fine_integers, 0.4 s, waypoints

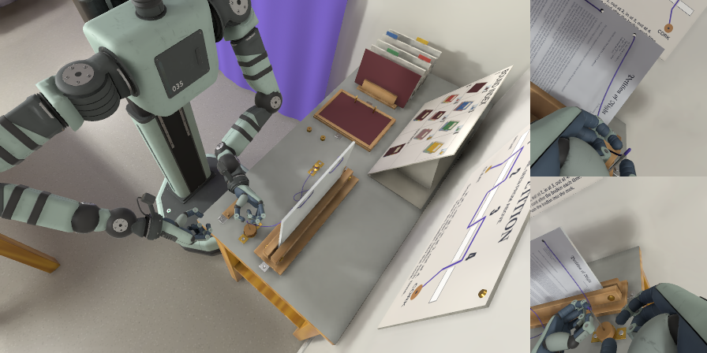R 370 -207 891, 8 93 -36, 94 -19 -27, 10, tips 15 23 90, 14 56 92, 6 37 62, -9 33 56. L 444 -137 847, 50 -86 -5, -87 -50 1, 7, tips 15 -25 90, 15 -53 92, 5 -37 62, -9 -33 55. Base. Camera 678 -334 1620, -33 38 -86, 75 66 0
36975,-20719,89073,-16982,-11490,-8849,1033,1450,2314,9047,1444,5555,9185,557,3658,6205,-851,3342,5562,44379,-13684,84720,16323,-9338,15445,702,1463,-2527,9026,1468,-5306,9176,511,-3672,6220,-867,-3340,5533,0,0,0

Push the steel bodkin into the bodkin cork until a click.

36969,-20695,89046,-16984,-11488,-8847,1044,1467,2327,9022,1442,5554,9179,557,3673,6169,-851,3345,5491,44372,-13794,84744,16254,-9308,15496,0,1464,-3017,9025,1541,-4465,9189,506,-3676,6158,-872,-3372,5493,-32,23,1
